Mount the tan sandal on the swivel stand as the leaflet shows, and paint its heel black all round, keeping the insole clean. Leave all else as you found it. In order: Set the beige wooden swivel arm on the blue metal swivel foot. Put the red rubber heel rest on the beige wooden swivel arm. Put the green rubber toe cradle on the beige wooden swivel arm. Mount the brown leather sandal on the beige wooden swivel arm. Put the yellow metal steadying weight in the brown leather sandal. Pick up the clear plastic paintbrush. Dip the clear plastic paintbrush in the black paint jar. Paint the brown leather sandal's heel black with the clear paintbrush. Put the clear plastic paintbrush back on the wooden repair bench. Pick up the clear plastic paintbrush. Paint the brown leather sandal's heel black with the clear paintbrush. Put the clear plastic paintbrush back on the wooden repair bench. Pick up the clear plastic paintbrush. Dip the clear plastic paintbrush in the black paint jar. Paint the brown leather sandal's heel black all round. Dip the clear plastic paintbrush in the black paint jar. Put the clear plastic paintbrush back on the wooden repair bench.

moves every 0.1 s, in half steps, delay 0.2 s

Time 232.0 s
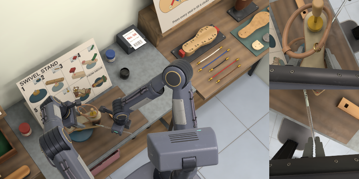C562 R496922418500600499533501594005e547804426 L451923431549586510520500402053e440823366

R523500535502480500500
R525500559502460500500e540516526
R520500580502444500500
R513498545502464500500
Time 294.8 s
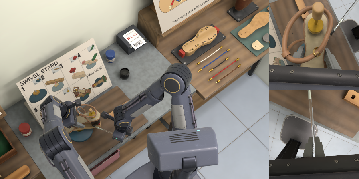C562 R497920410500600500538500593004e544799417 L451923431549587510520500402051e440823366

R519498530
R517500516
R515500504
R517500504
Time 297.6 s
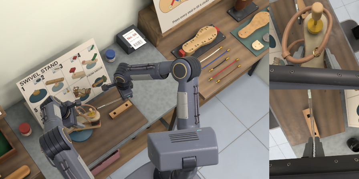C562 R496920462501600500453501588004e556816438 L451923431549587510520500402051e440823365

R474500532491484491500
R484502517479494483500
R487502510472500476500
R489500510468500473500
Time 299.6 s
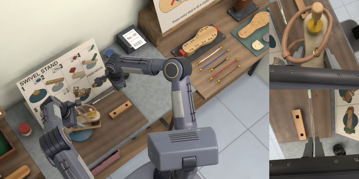C562 R490920471503600497443504582004e552822442 L451923431549587510519500402051e440823365

R558492443498516498500
R545492437498516498500
R537494434500516500500
R526494433500516500500
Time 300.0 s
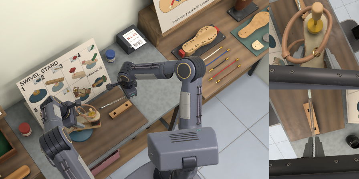C562 R504918460500600501454499589004e561812436 L451923431549587510519500402051e440823365

R513494437500514500500
R489494443
R473496455
R472498490
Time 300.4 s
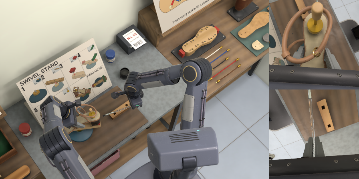C562 R509917447500600501465499594004e564805429 L451923431549587510519500402051e440823365

R480500529498498500500
R483500551498486500500
R478500556500472500500
R471498561502460502500
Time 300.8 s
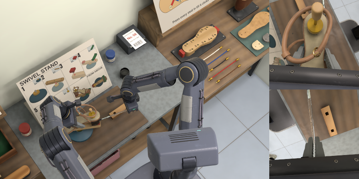C562 R505917445501600500463500593005e561806430 L451923431549587510520500402051e440823366

R462498568504454501500
R450500572502448502500
R437500568500442502500e470560541
R427500564503438504500e459564538
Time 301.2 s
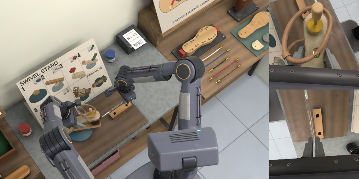C562 R499917457501600500438501579005e559813436 L451923431549587510521500402051e440823365

R425498554503442504500
R471498535
R525498517500502502500
R550500495500522502500
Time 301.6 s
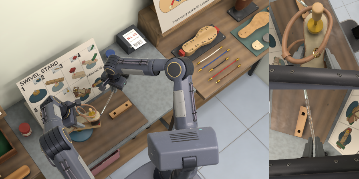C562 R486918470501600500410501543005e551825444 L451923431549587510520500402051e440823365

R552502472500530500500
R556502453500538500500
R558502443500542500500
R551504438500542500500
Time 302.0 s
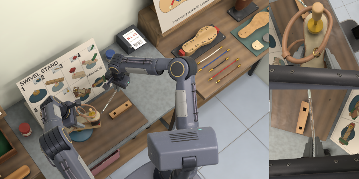C562 R493918470500600500415500552004e556822443 L451923431549587510520500402051e440823365

R541504435500542498500
R534504430500544498500
R529504425500544500500
R523504422500546500500e502474473
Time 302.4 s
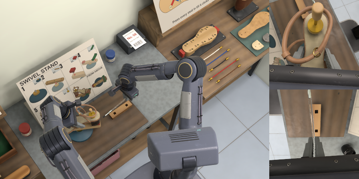C562 R503919458500600501435500576004e562813436 L451923431549587510520500402051e440823365

R514504421500546500500e492478477
R504504417498548500500
R496504418498548500500
R490506419500550498500
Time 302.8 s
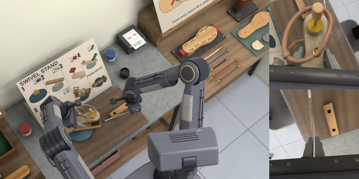C562 R508921441500600501464499593004e562806430 L451923431549587510520500402051e440823365

R485504425500548500500
R487502453500530500500
R495500482
hold
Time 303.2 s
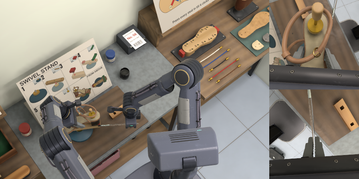C562 R507922427501600500494500600004e555802425 L451923431549587510520500402051e440823366

hold
R487502466500524500500
R472504435500548500500
R465504430500550500500
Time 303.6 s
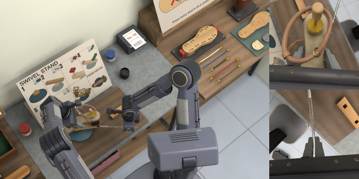C562 R505922423501600500503500600004e553802424 L451923431549587510519500402051e440823366

R468504450500540500500
R468502474500524500500
R467500499
R487500524
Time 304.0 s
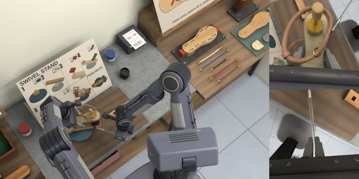C562 R500923412501600500531500595004e543800419 L451923431549587510519500402051e440823366

R510500539
R519498532
R514498514
R515500504
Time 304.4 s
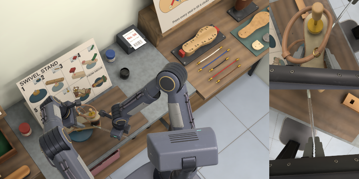C562 R496923414501600499536500593004e542802421 L451923431549587510520500402051e440823366

R515500504
R515500504
R514500498
R512500470502512500500
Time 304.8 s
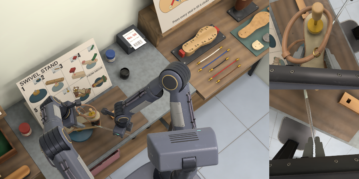C562 R498923416501600499536500593005e544802421 L451923431549587510520500402051e440823365

R508500448502514500500
R522498472502498500500
R537496519500476500500
R546494552498466500500
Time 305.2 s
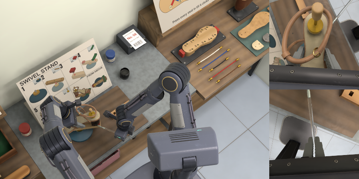C562 R500924411501600500541500591004e543800418 L451923431549587510520500402051e440823365

R544494564500464500500
R535496574500464500500
R526496579500464500500
R517496584500464500500
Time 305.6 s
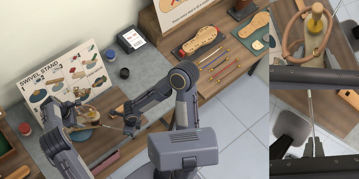C562 R509923419500600500521500598004e553800421 L451923431549587510519500402051e440823366

R505494584502466500500
R490494584502466500500e517530534
R480494582502464500500
R469496577500464500500
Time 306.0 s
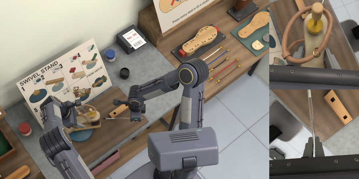C562 R512922435500600499499501600004e561803427 L451923431549587510519500402051e440823366

R459496567500466500500
R448496560502466502500
R442494555502464502500
R439494552500464500500
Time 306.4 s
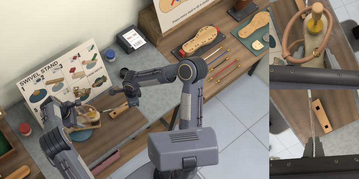C562 R507922452501600500473501596004e561811434 L451923431549587510519500402051e440823365

R443496549500466500500
R445496551502468502500
R455496549500474500500
R467498537491484491500
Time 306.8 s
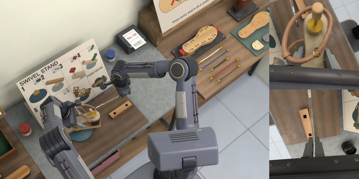C562 R494921466501600500446501584004e554819440 L451923431549587510519500402051e440823365

R483500519479494483500
R489500510472498476500
R491500509470500474500
R491502507472500474500
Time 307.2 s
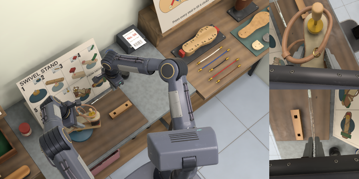C562 R486921474507599492436510577004e545829445 L451923431549587510519500402051e440823365

R493500507476500477500
R496498503486500486500
hold
R502498498
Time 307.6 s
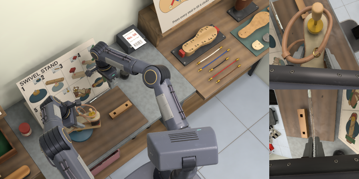C562 R484921476524593472440537571004e530845446 L451923431549587510519500402051e440823365

R500498498500500500500
hold
hold
R509500493511506508500
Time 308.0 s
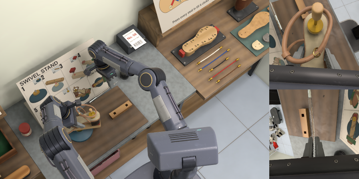C562 R484921476527591470441540570004e527848445 L451923431549587510519500402051e440823365

R516500487523510517500
R522496483532512524500e592412504
R523498480536514527500
R529500475536518527500
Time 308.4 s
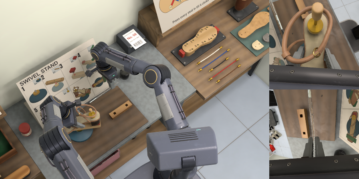C562 R486921475521595476442532575004e535840446 L451923431549587510519500402051e440823365

R541502465525522520500
R552504456512526510500
R561504450505530503500
R565504446502528500500
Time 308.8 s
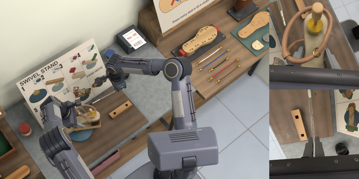C562 R492921470502600499449502586004e552823442 L451923431549587510519500402051e440823365

R564504440500528500500
R559502435498526500500
R552502428498526500500
R539502421500526498500
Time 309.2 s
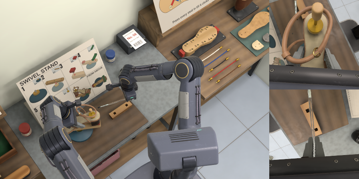C562 R505923459500600501469499595004e560813436 L451923431549587510519500402051e440823365

R524504418500526498500
R510504416500526500500
R497504415500526500500
R488502417500528500500
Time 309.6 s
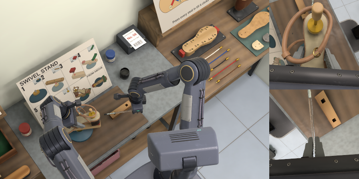C562 R513924443500600501488499599004e562805429 L451923431549587510519500402051e440823366

R480502420498528500500
R473504425498528500500e458498488
R463504429500530500500
R456504436500532500500
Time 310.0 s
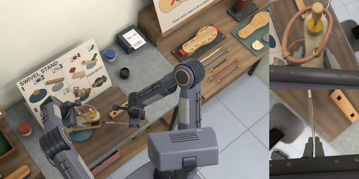C562 R511924426500600501507499600004e556801424 L451923431549587510519500402051e440823366

R451504441500534500500
R449504455500532500500
R455502481
R466500505498506500500
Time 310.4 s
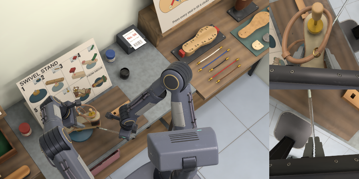C562 R502926413501600500530499595004e543801420 L451923431549587510519500402051e440823366

R492500529
R514500538
R518498528
R514498512
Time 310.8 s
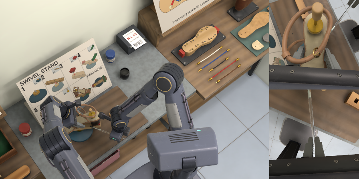C562 R495926412501600500538500593004e539803421 L451923431549587510519500402051e440823366

R515500504502504500500
R516500502
R517500504
R513500506
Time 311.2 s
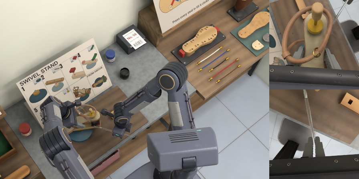C562 R497926416500600499536501593005e542803422 L451923431549587510520500402051e440823365

R517500506
R518500509502502500500
R520500523502490500500
R524500541502476500500
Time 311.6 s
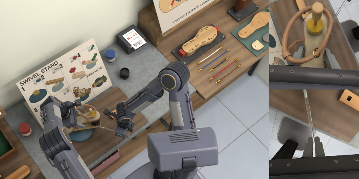C562 R500926417500600499536501593005e544803422 L451923431549587510520500402051e440823365

R524500563502460500500
R524500563502456500500
R527500518502480500500
R524498468502506500500
